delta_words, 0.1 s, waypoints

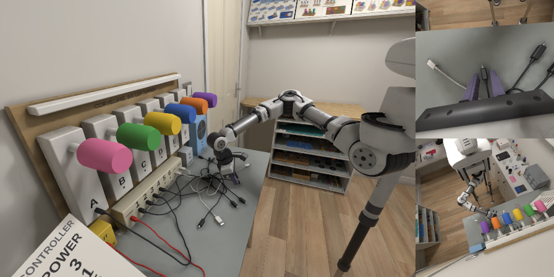R 114 533 680, 38 92 11, -13 17 -98, 25. Base. Camera 1391, -1 43 90, 100 2 0

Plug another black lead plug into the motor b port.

R right 0 tipaway 0 close 25 B500500500
